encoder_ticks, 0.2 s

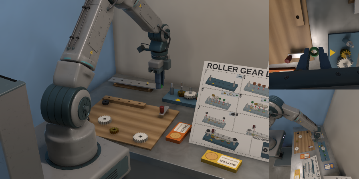R joints -12 41 -11 94 9 47 80, 610 44 110, -1 0 -100, 99 13 -1, 20. Torso joints 596. Base. Camera -538 -693 765, 72 54 -44, 58 -81 -5
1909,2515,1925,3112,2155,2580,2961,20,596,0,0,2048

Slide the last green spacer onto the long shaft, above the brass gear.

1944,2580,1923,2969,2157,2655,2943,10,595,0,0,2048
